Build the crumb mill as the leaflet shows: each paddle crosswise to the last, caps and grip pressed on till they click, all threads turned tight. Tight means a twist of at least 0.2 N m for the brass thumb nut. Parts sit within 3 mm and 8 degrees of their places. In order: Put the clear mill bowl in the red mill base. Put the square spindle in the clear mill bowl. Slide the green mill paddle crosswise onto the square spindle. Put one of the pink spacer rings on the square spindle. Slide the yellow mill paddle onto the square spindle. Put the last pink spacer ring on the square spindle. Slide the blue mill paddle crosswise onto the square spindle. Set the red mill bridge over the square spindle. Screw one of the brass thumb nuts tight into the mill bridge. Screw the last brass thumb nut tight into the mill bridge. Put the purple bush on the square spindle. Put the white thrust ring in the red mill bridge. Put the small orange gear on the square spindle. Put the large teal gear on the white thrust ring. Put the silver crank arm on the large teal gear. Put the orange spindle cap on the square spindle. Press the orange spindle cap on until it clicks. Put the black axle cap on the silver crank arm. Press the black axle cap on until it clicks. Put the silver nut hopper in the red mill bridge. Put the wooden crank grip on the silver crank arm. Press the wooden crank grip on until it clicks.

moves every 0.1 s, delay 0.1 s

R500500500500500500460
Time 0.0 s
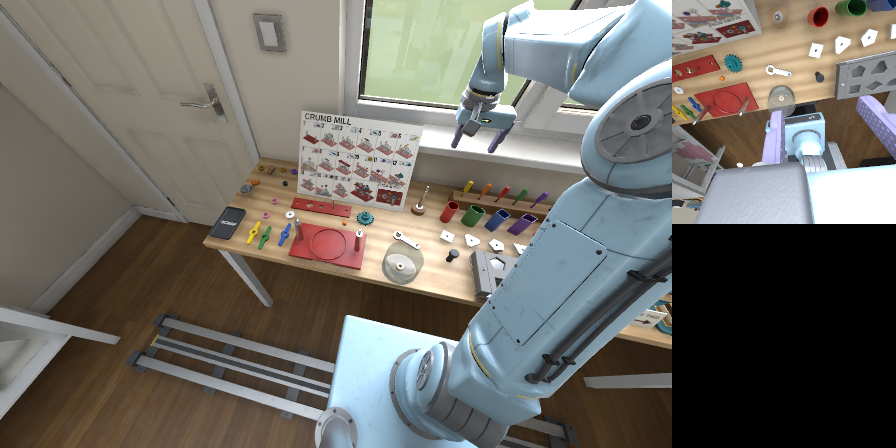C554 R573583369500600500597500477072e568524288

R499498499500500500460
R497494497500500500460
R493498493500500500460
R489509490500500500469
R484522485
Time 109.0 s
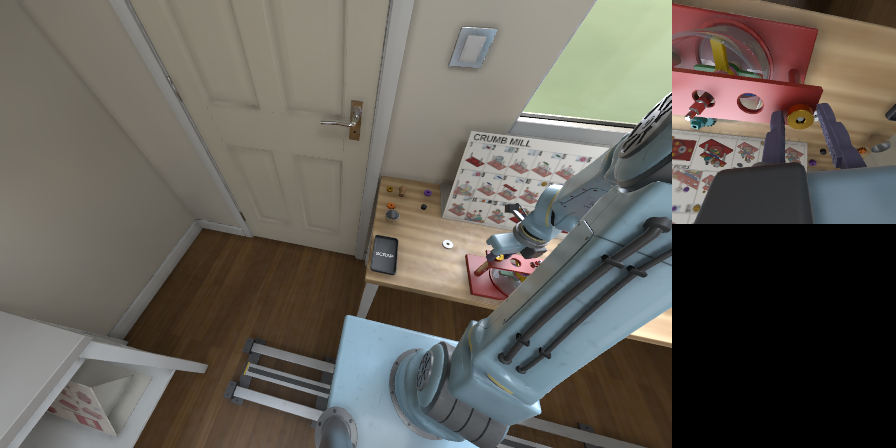C554 R613637323500600500406500466034e575524285

R495500506500444499500
R493500505500445500500
R493500503500445500500
R493500502500444500500
R493500500499444500500
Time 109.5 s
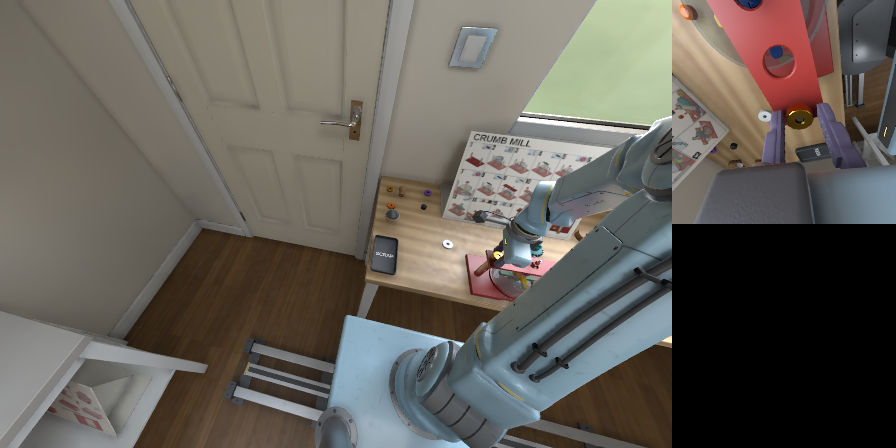C554 R609637326500600500483500401034e578524281

R493500499499445500500
R493500497500444500500
R494500495500444499500e507499489
R495500494500445499500
R496500494500446500500
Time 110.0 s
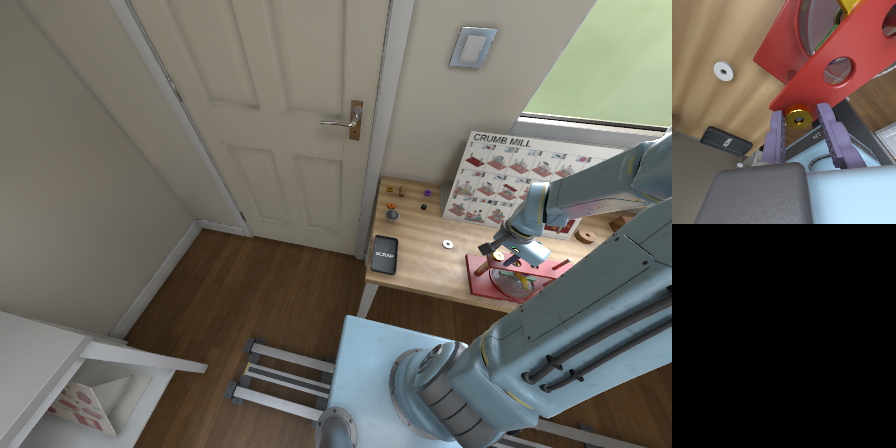C554 R606637325500600500577500437034e582524277

R497500493499445500500
R499500493499445500500
R500500493500444500500
R502501493500446500500
R504501493500447500500
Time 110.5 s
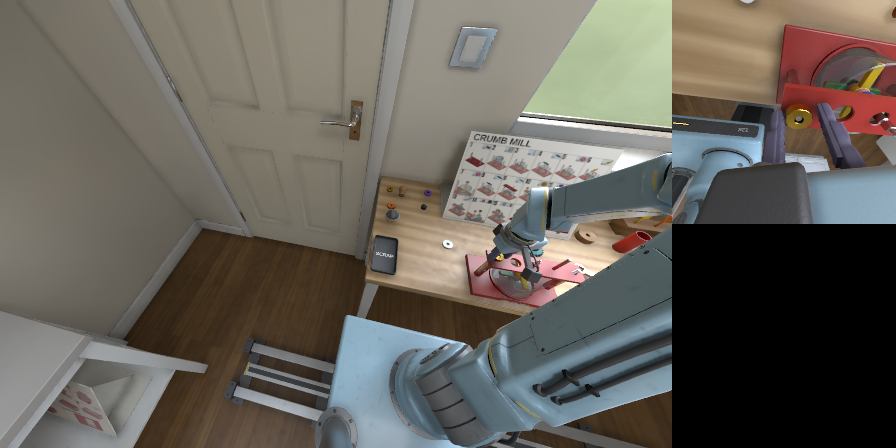C554 R605637321500600500594500534034e585524272

R505500494500445500500e514503487
R506500495500445499500e515504486
R507500496500445499500e516504488
R507500498499445500500e517505489
R508500500499445500500
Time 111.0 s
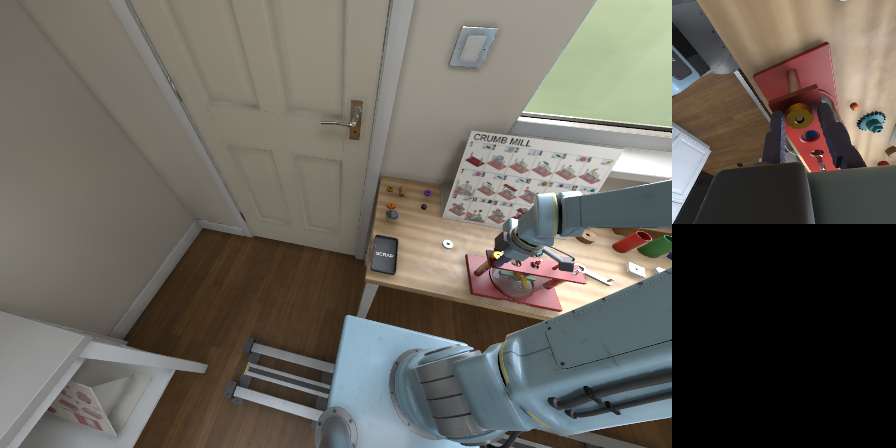C554 R608637318500600500519500598034e593526265

R508500501499444500500
R506500503500444500500
R505500505500448500500
R503500504500469500500
R500500502500489500500
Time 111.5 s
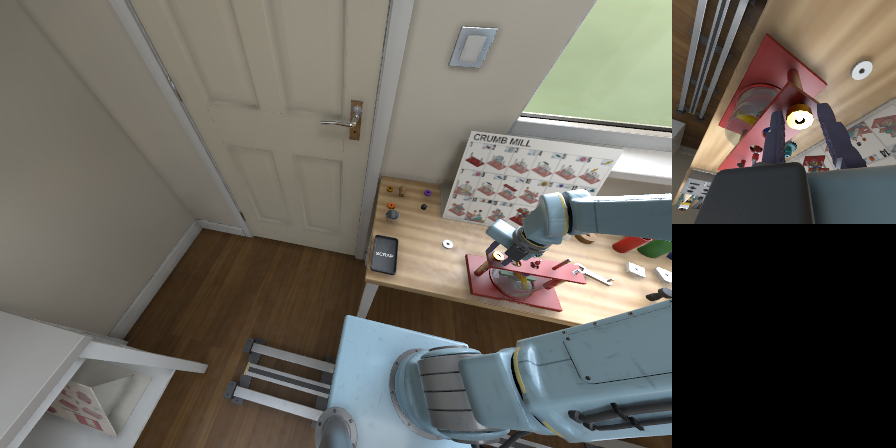C554 R611637320500600500429500570034e603530261

hold
hold
R500500500500500501466
hold
hold
